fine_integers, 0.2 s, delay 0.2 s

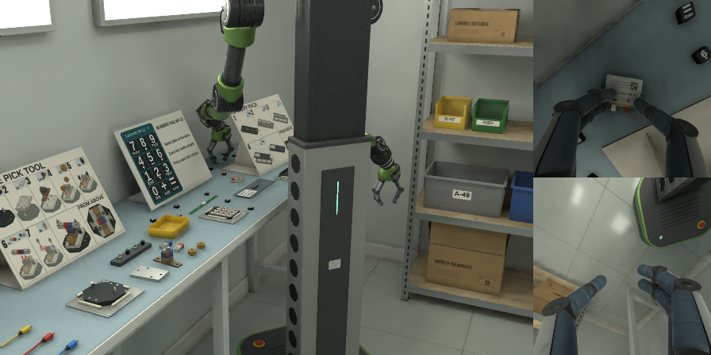R 85 -396 814, 0 0 -100, 21 98 0, 43, tips 0 -30 145, 12 29 147, -12 29 147. L 637 109 903, 16 4 -99, 1 -100 -4, 29, tips 0 24 144, 12 -16 145, -12 -28 146. Base. Camera -1734 965 1632, 86 -40 -31, -42 -91 0
8519,-39629,81404,-3352,-31226,72,4270,0,-3044,14508,1152,2936,14663,-1151,2936,14670,63691,10895,90277,-30924,-57,-2451,2901,0,2418,14409,1152,-1596,14483,-1151,-2790,14599,0,0,0

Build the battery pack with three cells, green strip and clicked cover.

8489,-39623,81411,-3353,-31226,76,4286,0,-3049,14503,1152,2909,14616,-1151,2907,14622,62009,10875,90286,-30933,77,-2452,4084,0,3239,14500,1151,-2929,14633,-1152,-3242,14653,-19,4,-2
